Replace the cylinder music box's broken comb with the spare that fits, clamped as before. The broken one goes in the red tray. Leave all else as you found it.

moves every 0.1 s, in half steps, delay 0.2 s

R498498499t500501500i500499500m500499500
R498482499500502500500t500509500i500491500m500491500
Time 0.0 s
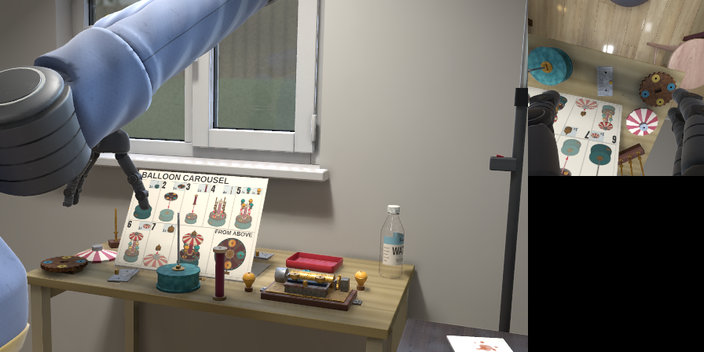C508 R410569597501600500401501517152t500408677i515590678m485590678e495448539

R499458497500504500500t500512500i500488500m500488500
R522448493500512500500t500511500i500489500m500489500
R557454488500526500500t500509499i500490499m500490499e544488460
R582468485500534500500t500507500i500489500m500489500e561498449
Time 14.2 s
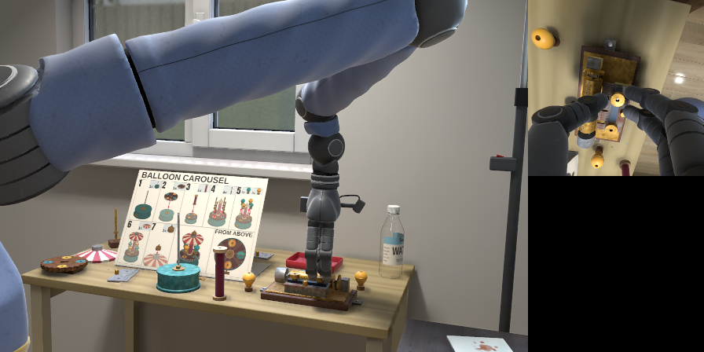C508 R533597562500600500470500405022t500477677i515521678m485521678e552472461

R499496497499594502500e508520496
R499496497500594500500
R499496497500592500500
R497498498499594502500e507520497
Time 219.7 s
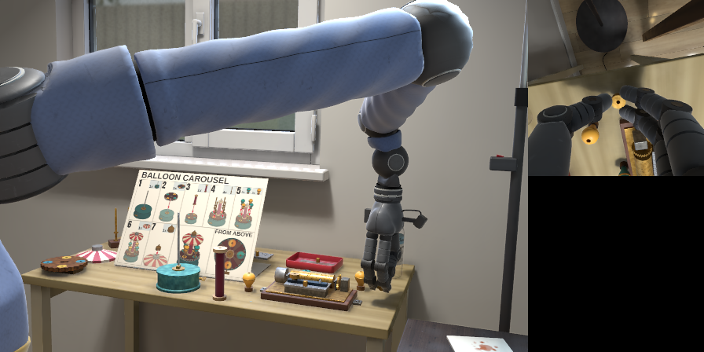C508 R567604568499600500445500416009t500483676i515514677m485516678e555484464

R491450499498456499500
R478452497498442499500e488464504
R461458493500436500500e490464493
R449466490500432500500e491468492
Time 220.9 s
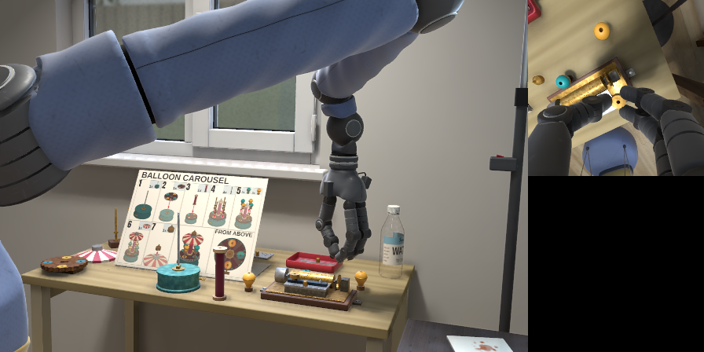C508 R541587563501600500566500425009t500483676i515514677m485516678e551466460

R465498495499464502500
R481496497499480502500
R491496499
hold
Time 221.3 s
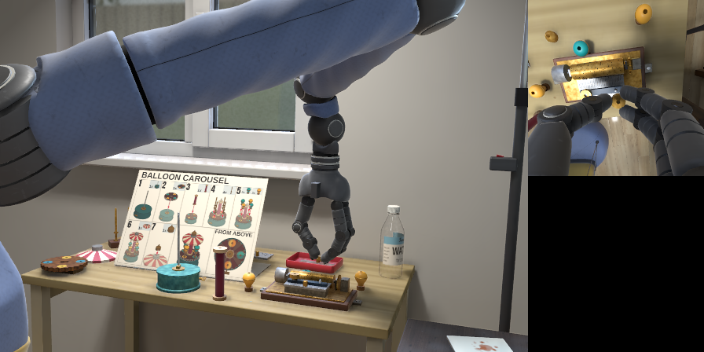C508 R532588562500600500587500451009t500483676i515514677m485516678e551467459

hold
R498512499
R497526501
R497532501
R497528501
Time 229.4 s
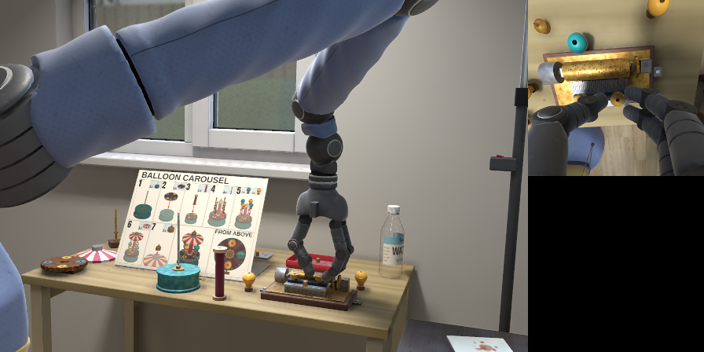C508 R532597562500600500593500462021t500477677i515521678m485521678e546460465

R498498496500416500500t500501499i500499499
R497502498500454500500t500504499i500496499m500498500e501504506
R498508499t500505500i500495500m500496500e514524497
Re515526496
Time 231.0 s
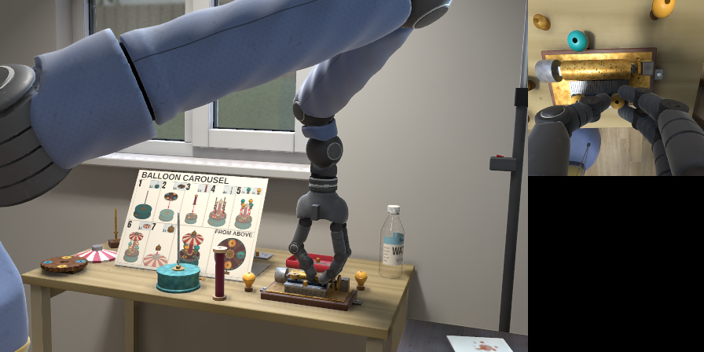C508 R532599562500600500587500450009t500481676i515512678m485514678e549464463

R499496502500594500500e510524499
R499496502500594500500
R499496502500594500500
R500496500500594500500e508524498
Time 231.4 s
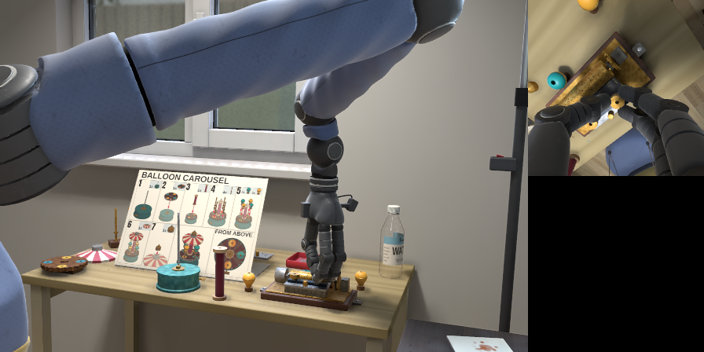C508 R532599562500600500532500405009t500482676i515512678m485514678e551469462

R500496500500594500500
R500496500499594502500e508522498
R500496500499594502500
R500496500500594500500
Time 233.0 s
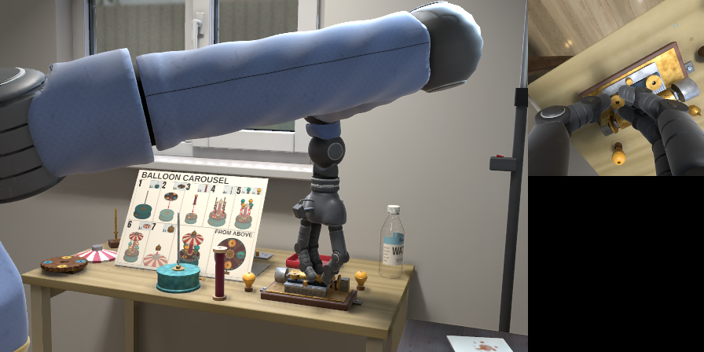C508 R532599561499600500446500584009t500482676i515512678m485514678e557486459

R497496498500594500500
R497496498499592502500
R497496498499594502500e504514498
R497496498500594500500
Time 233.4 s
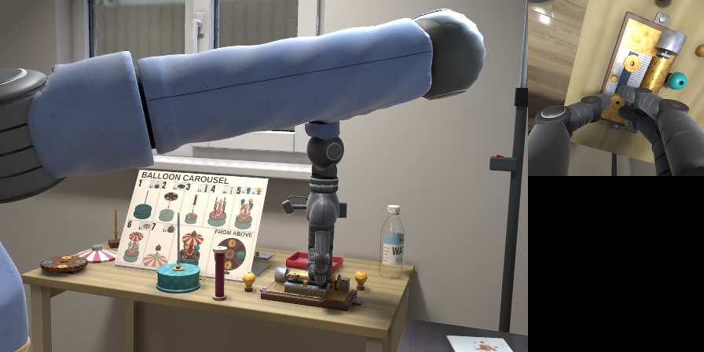C508 R532599561500600500515500599009t500482676i515512678m485514678e558489458

R497496498500594500500
R497496498500576500500e502512501
R498496499500538500500
R498496499500510500500
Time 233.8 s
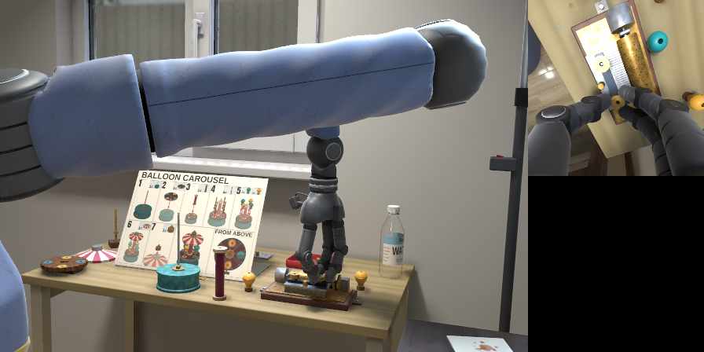C508 R532599561500600500576500565009t500482676i515512678m485514678e559492458

hold
hold
R497494498t500504498i500495498m500496499
R497492498500496500500t500501500i500499500m500499500e497486501
R498488499t500499500i500501500m500501500e494478506
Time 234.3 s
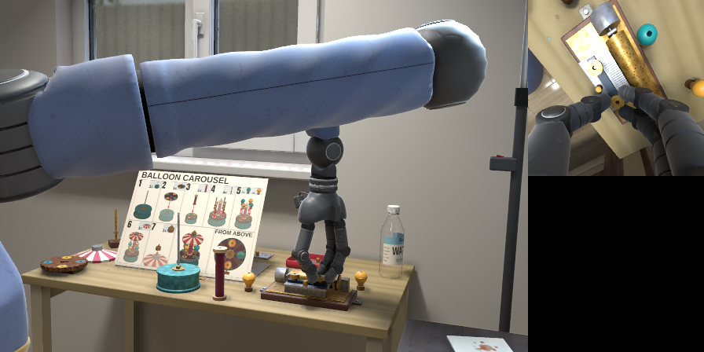C508 R532599561500600501582500557009t500482676i515512678m485514678e559492458

R498484499500492500500t500497500i500502500m500503500e494480506
R499488497500460500500t500496499i500503499m500504499e495484504
R498494496500424500500t500496500i500508500m500506500e496486502
R498496499501410498500t500498500i500507500
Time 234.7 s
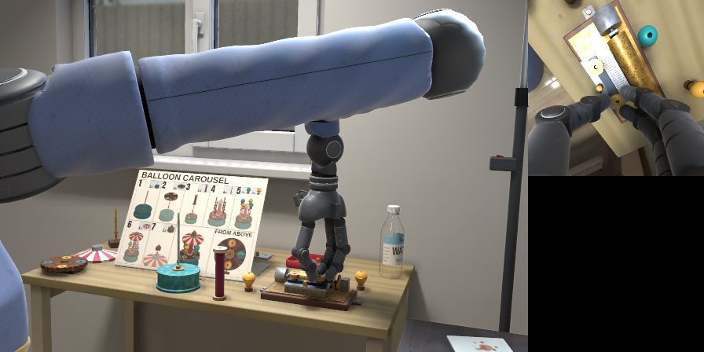C508 R532597561500600500580500560012t500481676i515514679m485516679e558488458

R500496500501408498500m500503500
R501498498501406498500e495486504
R501498498501406498500
R500494500501406498500
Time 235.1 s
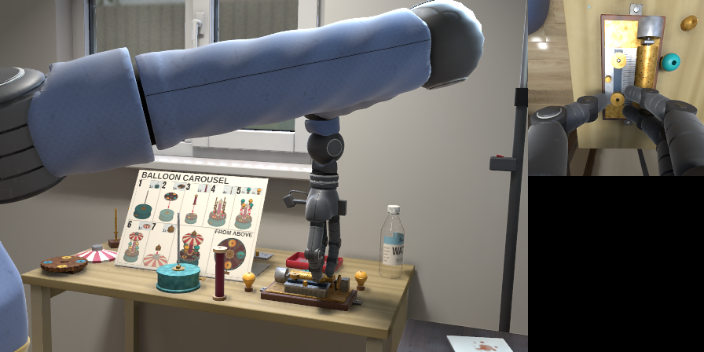C508 R532597561500600500537500593021t500477676i515520678m485521678e557485458

R498496499498406499500e496490507
R500498500498408499500
R500498500501406498500e494484506
R499496502501408498500
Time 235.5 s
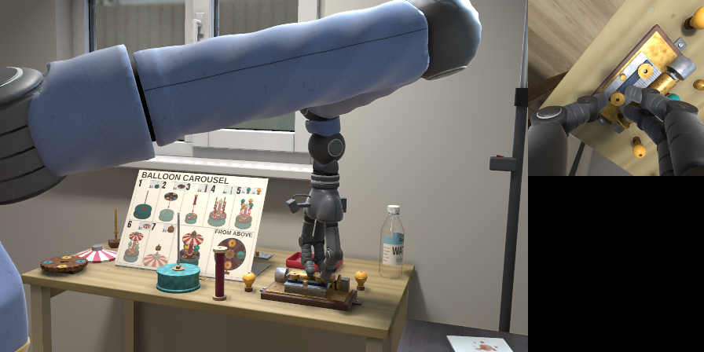C508 R533597561500600500458500591022t500477676i515522678m485521678e556481459

R499494502501410498500
R499496502500412500500
R499496502500412500500
R499496502501408498500
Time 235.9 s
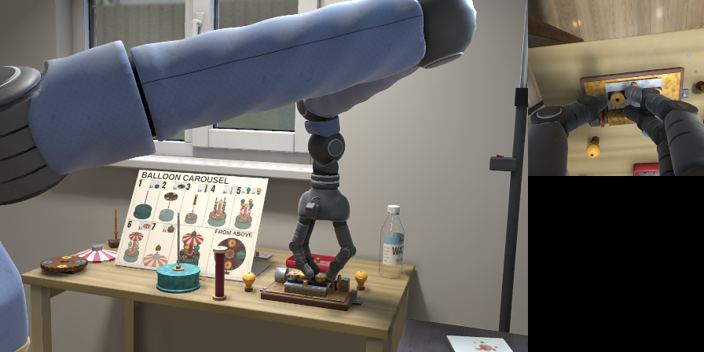C508 R533597561500600500413500549022t500477676i515522678m485521678e555478460

R497496501501408498500
R497498501501406498500e494488506
R497498501501406498500
R496496502500408500500
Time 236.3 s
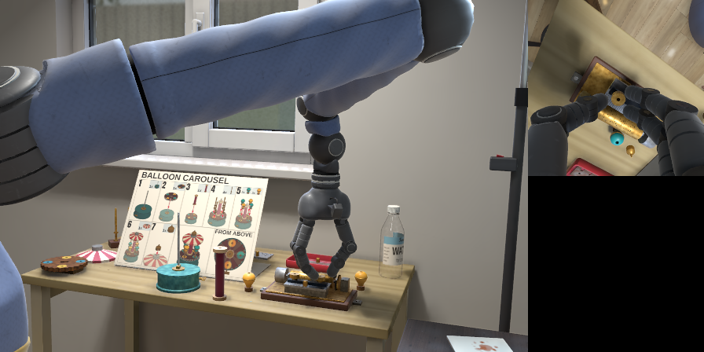C508 R533597562500600500404500473022t500477676i515522678m485521678e554476461

R496496499500406500500e492482509
R496496499501406498500
R496496499501408498500
R496496499501406498500e491484506
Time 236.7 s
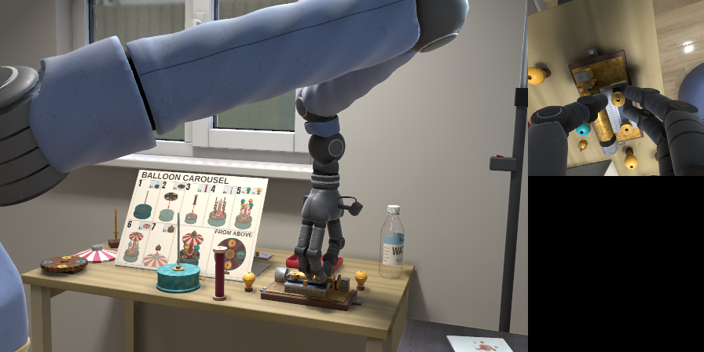C508 R533597562500600500446500416022t500477676i515522678m485521678e552471462

R496498499501406498500
R496496499501404498500e490480508
R496496499500402500500
R497496498500402500500
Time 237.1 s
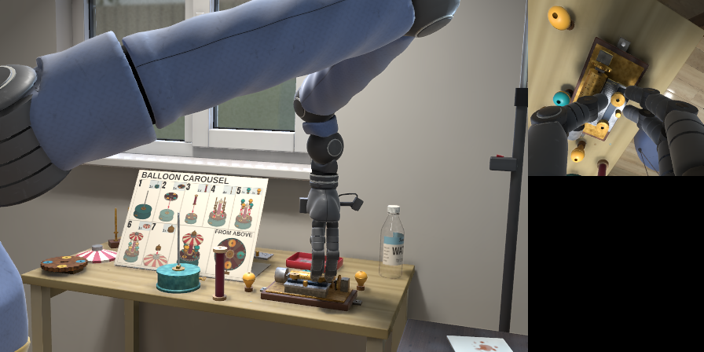C508 R532597562500600500515500401022t500477676i515522678m485521678e550467463

R498496496501402498500e488480507
R498496496501402498500
R497496498500402500500e486478510
R497496498500402500500
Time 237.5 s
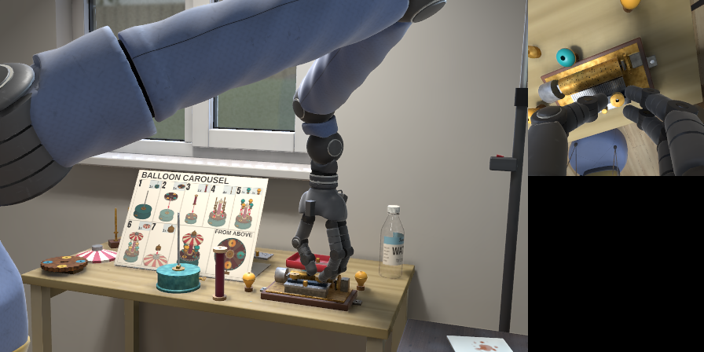C508 R532597562500600500579500438022t500477676i515522678m485521678e547461464

R498496496501406498500
R498498496501416498500i500499500m500499500
R499504497500450500500t500503499i500497499m500497499
R498508499t500503501i500495500m500496500e508520503
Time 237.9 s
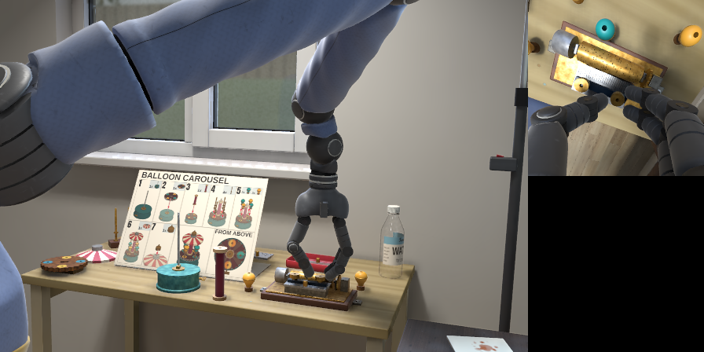C508 R532597561500600500600500508022t500477676i515522678m485521678e544456466

Rt500504501i500495500m500495500e517532497
Rt500503500i500496500
R498496499500502500500t500499500i500495500m500495500
Ri500495500m500495500
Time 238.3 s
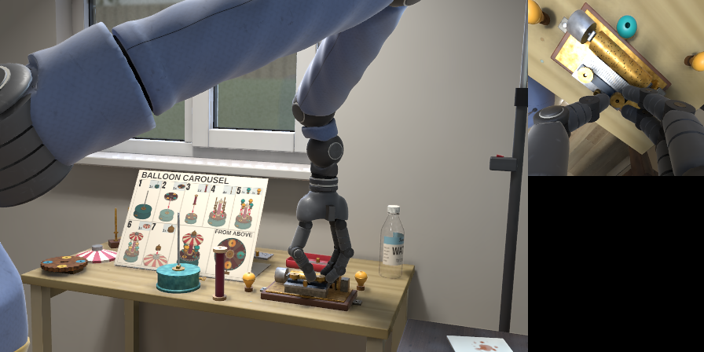C508 R532599561500600500595500530016t500480677i515518678m485518678e545458465

R497498501501502498500i500499500m500495500
R497498501500512500500t500501500i500499500m500499500
R496496499500548500500t500505499i500497499m500498499
R497498501500582500500t500508497i500494497m500495497
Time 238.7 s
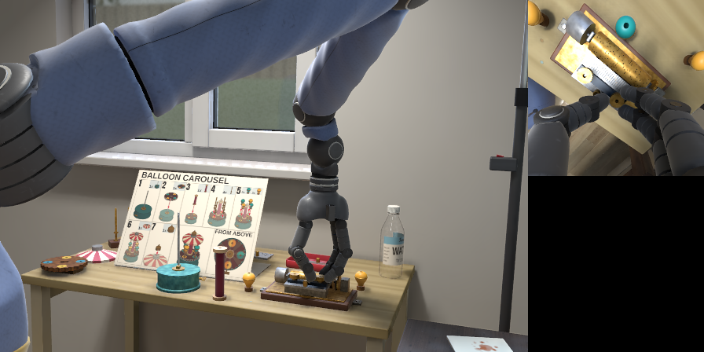C508 R532599561500600500596500529013t500479677i515515679m485514678e545458465

R497498501500592500500
R499496502500594500500t500507497i500494497
R499496502500594500500t500507497i500494498m500494498e511526498
R499496502500594500500
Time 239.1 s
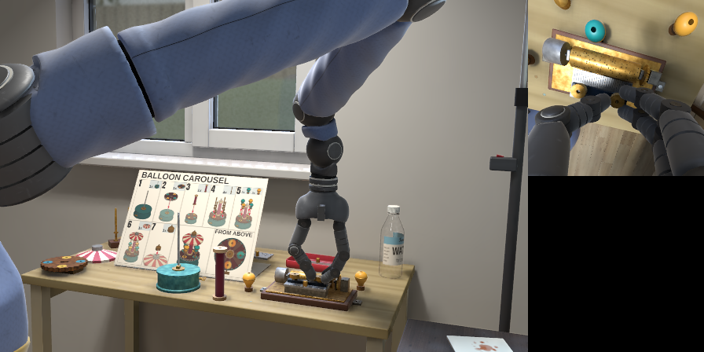C508 R532599561500600500597500477010t500482676i515514678m485514678e548463464

R499496502499594502500
R500496500499596502500e511524498
R499496502500594500500
R500496500500594500500
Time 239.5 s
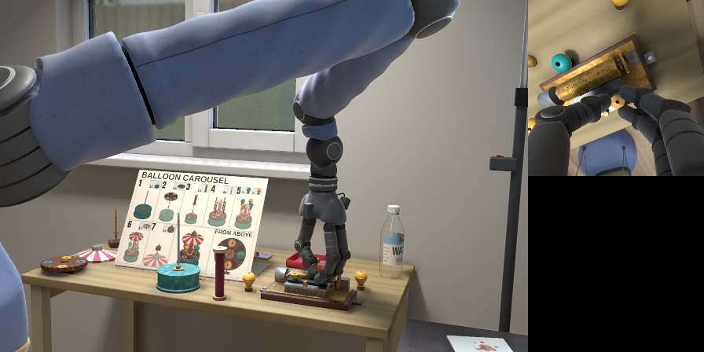C508 R532599562500600500558500418009t500482676i515513678m485514678e551469463

R500496500500594500500e508524498
R500496500500594500500
R500496500500594500500
R500496500500594500500e507520500
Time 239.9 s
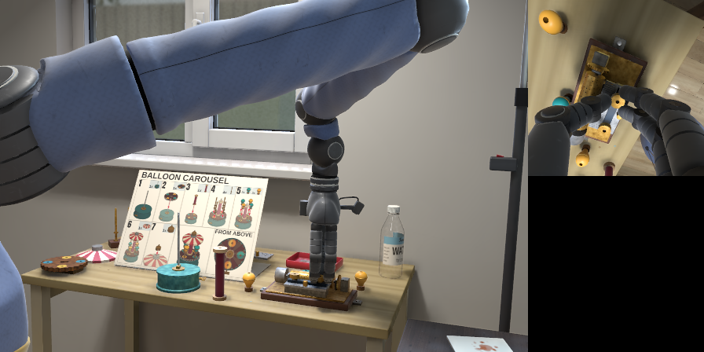C508 R532599562500600500489500401009t500482675i515513678m485514678e553473462

R501496498499592502500
R501496498499594502500
R499496497500594500500e506520499
R499498497500594500500
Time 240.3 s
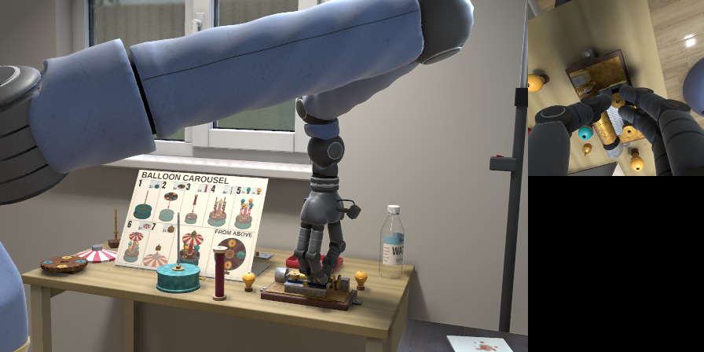C508 R533599562500600500426500432009t500482675i515513678m485514678e554477461

R498496499500594500500m500492497
R499496497499594502500e504516501
R498496499499594502500
R497496498500594500500
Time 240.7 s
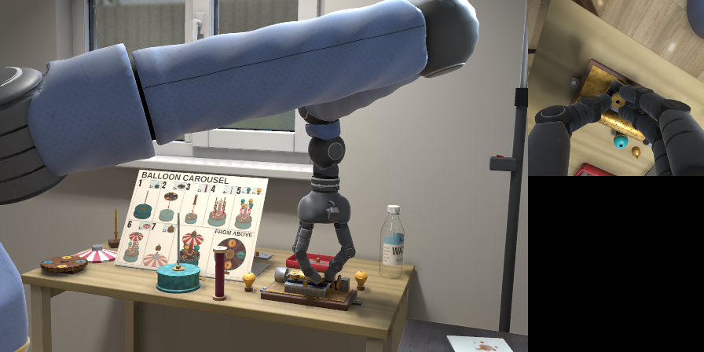C508 R533599561500600500400500499009t500483675i515514678m485514678e556482459

R498498496500594500500e504520501
R497498498499594502500
R497496498499594502500e503518502
R497496498500594500500
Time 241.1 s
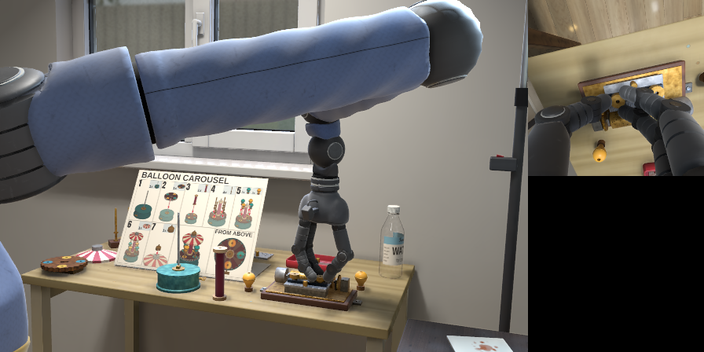C508 R533599561500600500424500565009t500483675i515514678m485514678e557485459

R497496498500594500500e504516498
R497498498499594502500
R496496499499594502500e502518504
R496496499500594500500
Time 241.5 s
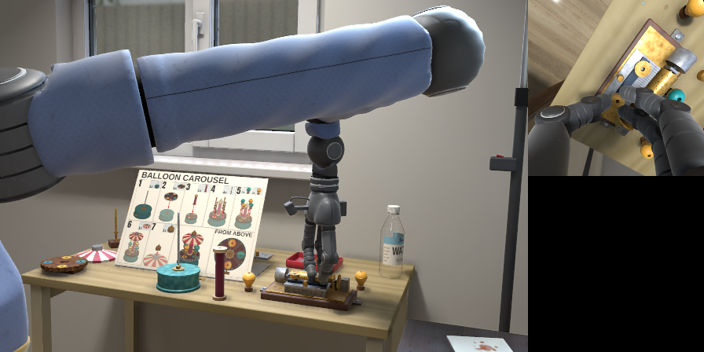C508 R532599561500600500487500599009t500483675i515514678m485514678e558488458

R496496499500592500500e503514499
R496496499500594500500
R496496499500578500500
R498496499500542500500
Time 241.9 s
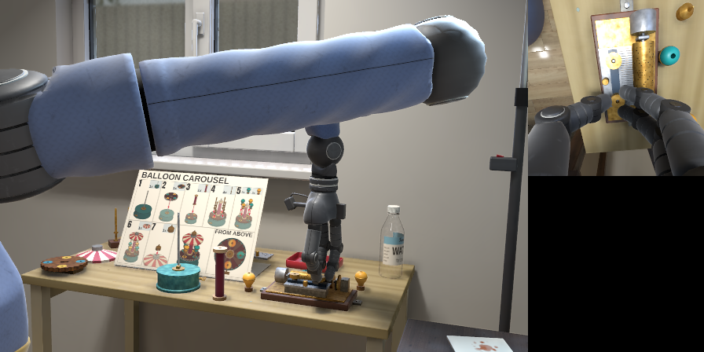C508 R532599561500600500555500583009t500483675i515514678m485514678e558491458

R498496499
Rt500503500i500495498m500495498
R497496498500500500500
hold
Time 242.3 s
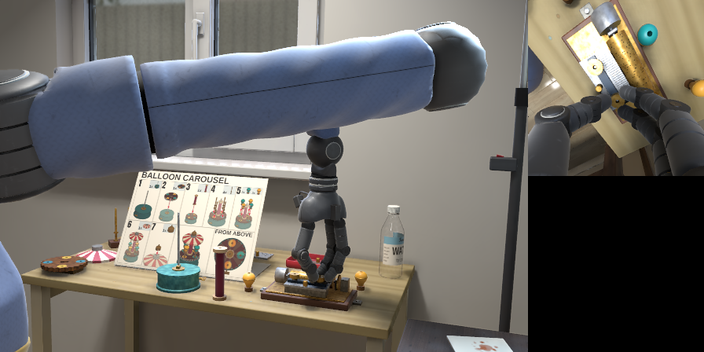C508 R532599561500600500582500558008t500482675i515513678m485513678e559493458

Rt500505499i500494498
Rt500503499i500497499m500497499e499494502
Rt500501500i500499500m500499500
R498494499500498500500t500498500i500501500m500501500e496484502
R498490499t500497500i500502500m500502500e496478499
R498488499500484500500t500496500i500503500m500503500e495482504
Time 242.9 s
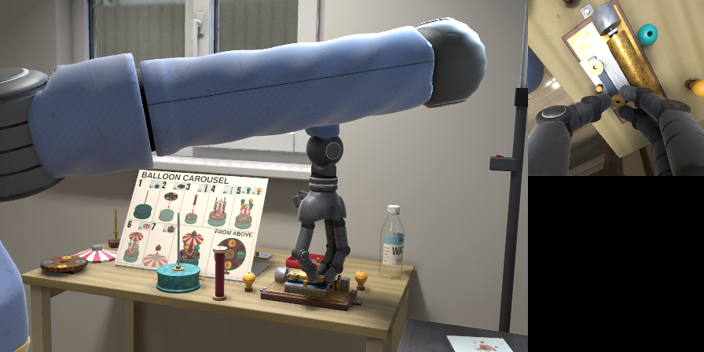C508 R532599561500600500582500558009t500482676i515514678m485514678e559491458

R498490499501448498500t500496500i500504500m500504500e496486502
R498496499501420498500t500499500i500505500m500505500e496488502
R498498499500408500500t500499500
R500496500500406500500
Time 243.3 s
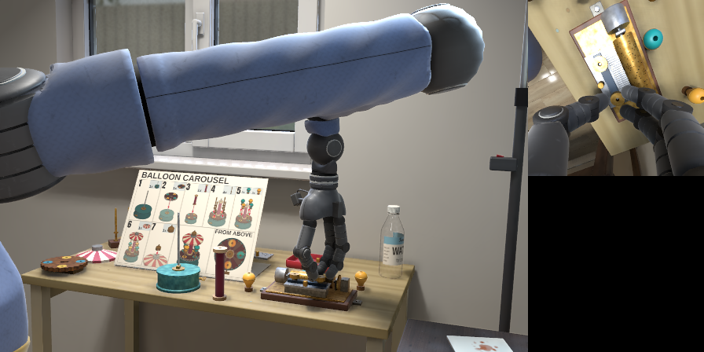C508 R532597561500600500569500572017t500478676i515517679m485517679e557486458

R501496498501406498500e496486502
R501496498501406498500
R500494500501406498500
R500498500501406498500e494490508
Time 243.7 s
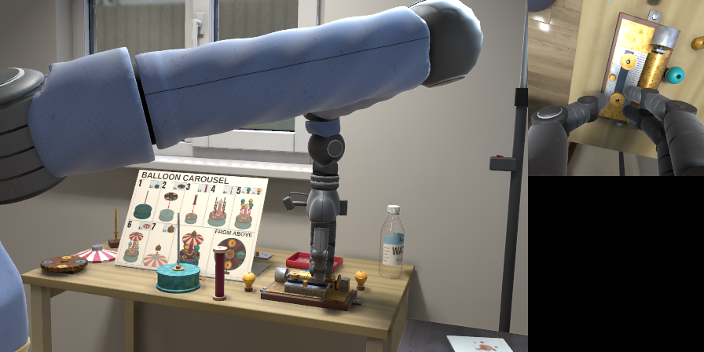C508 R532598561500600500505500600021t500477677i515521679m485521679e557483459

R500498500500406500500
R500496500500406500500e494486506
R499496502501408498500
R497496501501412498500
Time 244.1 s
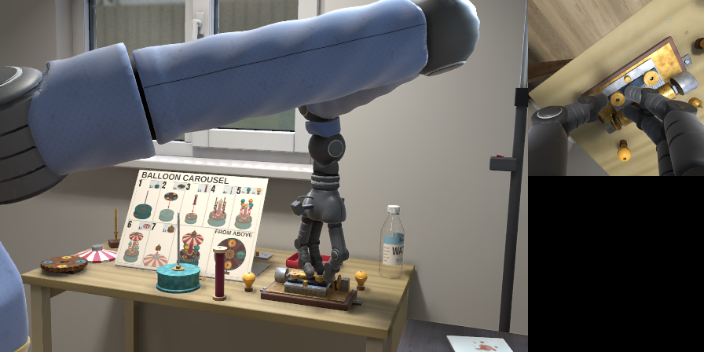C508 R533597561500600500445500584021t500477677i515521679m485521679e556480459

R499496502501414498500
R499496502501412498500
R497496501501408498500
R497496501501406498500
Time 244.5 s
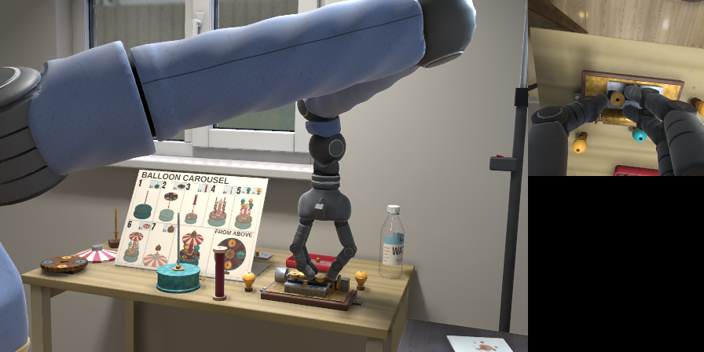C508 R533597561500600500402500521021t500477677i515521679m485521679e555477460

R497498501501406498500e493488510
R497498501498406499500
R496494502501408498500e492482509
R497496501501406498500
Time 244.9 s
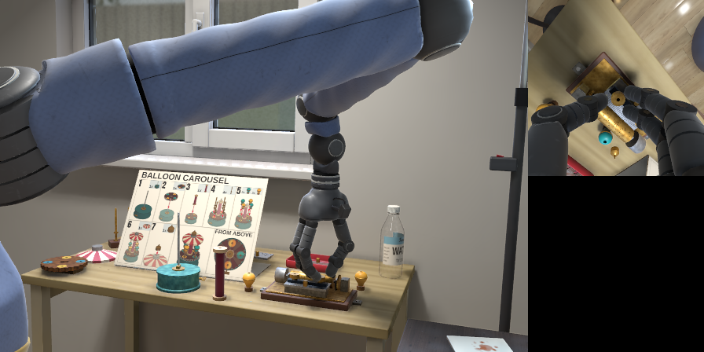C508 R533598562500600500413500451021t500477677i515521679m485521679e553475461

R496496499501406498500
R496498499500408500500e491482506
R496496499500406500500
R496496499501406498500
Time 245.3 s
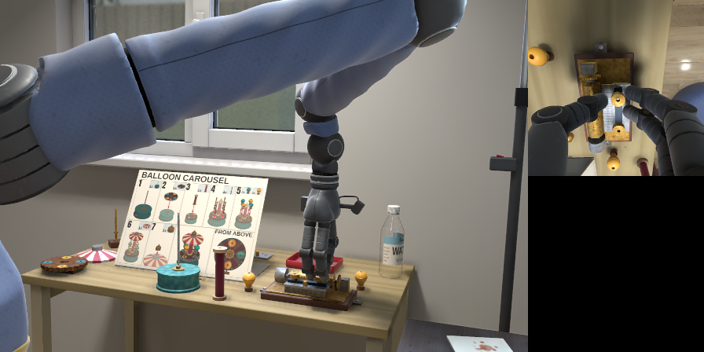C508 R533597562500600500459500409021t500477677i515521679m485521679e552470462

R496496499501404498500e491480503
R497496498501404498500
R495496497500402500500
R497496498500402500500e487478508
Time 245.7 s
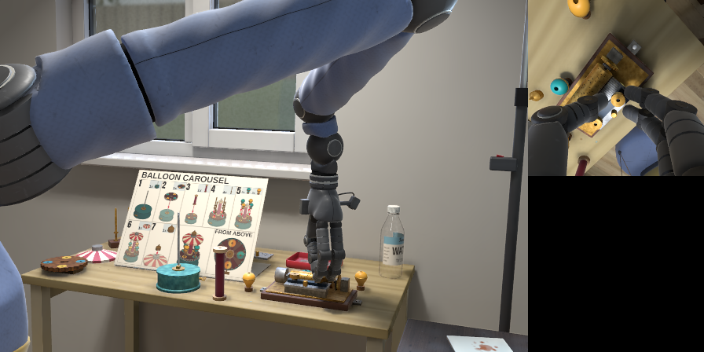C508 R532597562500600500529500404021t500477677i515521679m485521679e549465463

R497496498501402498500
R498496496501402498500
R498496496500404500500e486478510
R498498496500404500500
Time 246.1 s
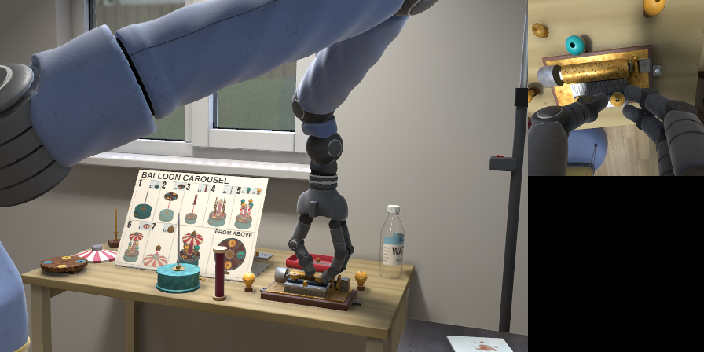C508 R532597562500600500591500459021t500477677i515521679m485521679e546459465

R498498499501424498500t500501500i500499499m500499499
R498506499501462498500e505512503
R499508497t500505500i500494500m500494500e516530498
R499504497i500496500m500496500e516528494
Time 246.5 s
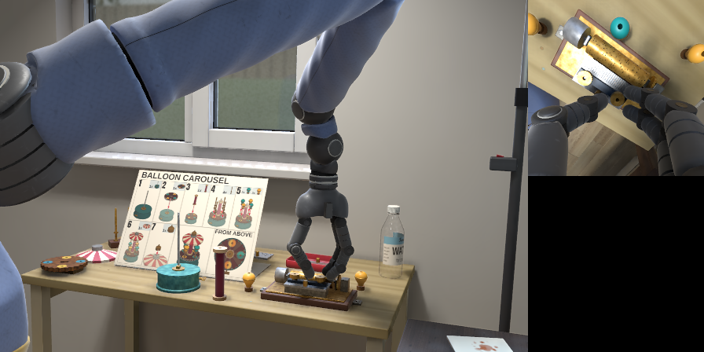C508 R532597561500600500597500526021t500477677i515521678m485521678e543454466

R497498501500502500500t500504500i500496500m500496500e511520498
R497496501500502500500t500499500i500495500m500495500
R498498499500502500500i500495500m500495500
R498498499500502500500i500499500m500495500
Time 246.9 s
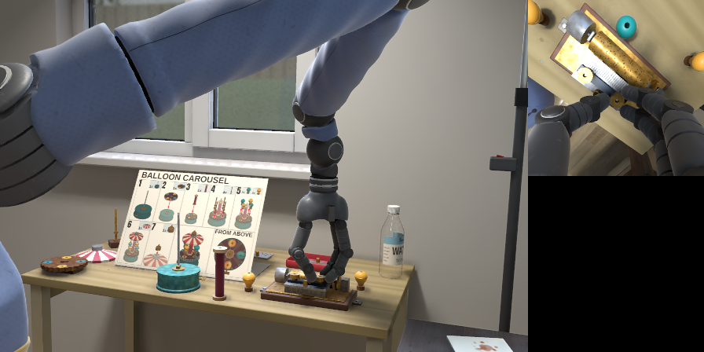C508 R532599561500600500596500529014t500480677i515517678m485516678e545458465

R497498501500522500500t500505499i500499499m500499499
R497498501500560500500t500509497i500497498m500498498
R497498501500586500500t500511496i500494497m500495497
R499496502500594500500t500509497m500494497e513528499
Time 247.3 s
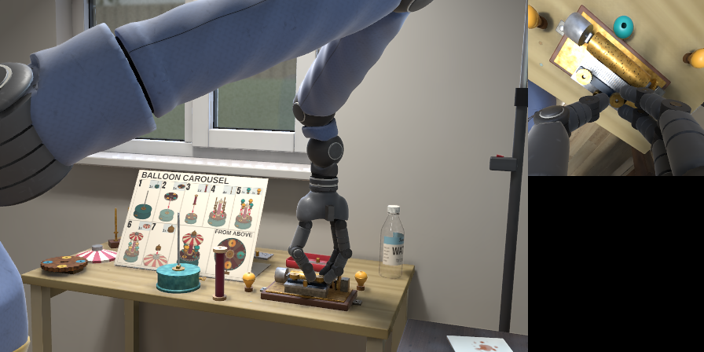C508 R532599561500600500598500522012t500480677i515515678m485514679e546459465

R499496502499594502500i500495498
R499496502499594502500m500494498
R499496502500594500500e510524499
R499496502500592500500
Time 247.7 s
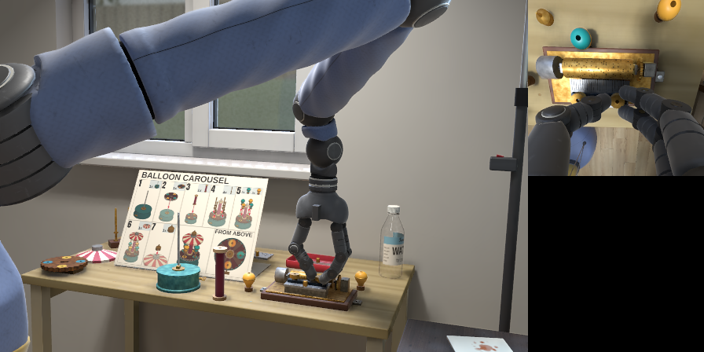C508 R532599562500600500589500455009t500482676i515514677m485514678e549465464

R500496500500594500500
R500496500500594500500e508524498
R500496500500592500500
R500496500500594500500
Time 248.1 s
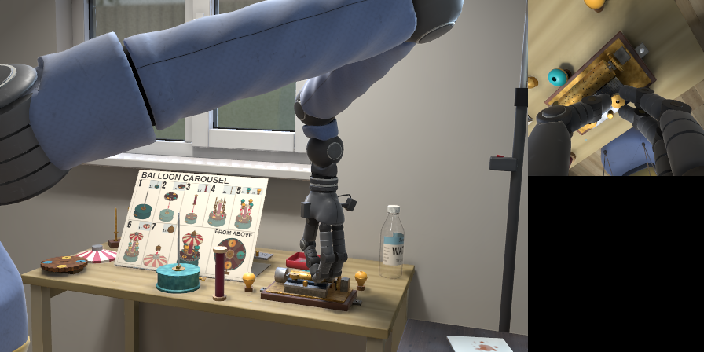C508 R532599562500600500536500407009t500483676i515514677m485515678e552470462

R500496500499594502500e507520500
R500498500499592502500m500492497
R500496500498594499500
R499496497500594500500e507524500
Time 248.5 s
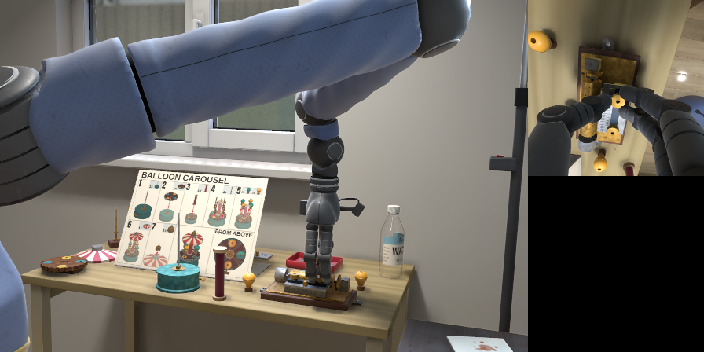C508 R533599562500600500466500406009t500483676i515514677m485515678e553474461

R499498497500594500500
R499496497499594502500e507520497
R499498497499594502500
R498496499500592500500
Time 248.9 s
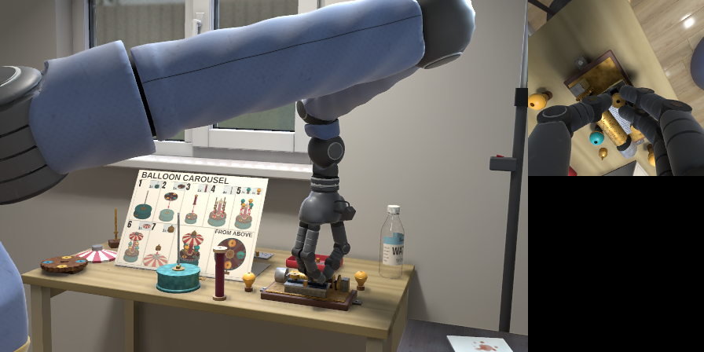C508 R533599562500600500412500452009t500483676i515514678m485515678e555479461

R497496498500594500500e506518499
R497498498499594502500
R497498498499594502500
R497496498500594500500e505516496
